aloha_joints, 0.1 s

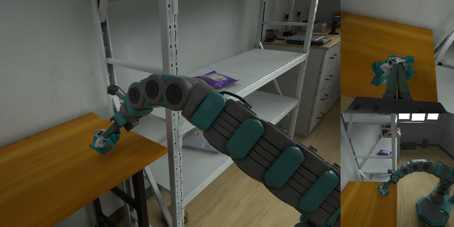R joints 70 -1 -25 17 70 21 158, 611 -310 842, 62 -38 -68, -54 -84 -2, 3. Torso joints 192. Camera 418 423 1244, -2 -91 -42, -100 4 -5
[1.223, -0.015, -0.431, 0.298, 1.217, 0.364, 2.759, 0.03, 0.192]

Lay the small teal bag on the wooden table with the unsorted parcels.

[1.238, 0.012, -0.463, 0.285, 1.276, 0.330, 2.737, 0.05, 0.193]
